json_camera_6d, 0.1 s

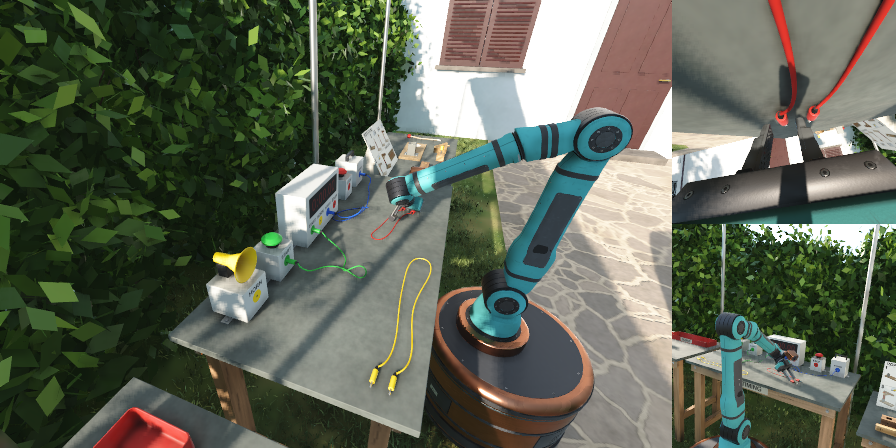R 315 -64 1267, 43 22 88, -82 -30 48, 32. Camera 618, 1 -86 -51
{"arm": {"position": [0.315, -0.064, 1.267], "rotation": [-0.372, 0.927, -0.055, -0.824, -0.302, 0.480], "gripper": 0.032}}

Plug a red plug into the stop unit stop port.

{"arm": {"position": [0.316, -0.054, 1.273], "rotation": [-0.372, 0.927, -0.050, -0.823, -0.304, 0.480], "gripper": 0.032}}
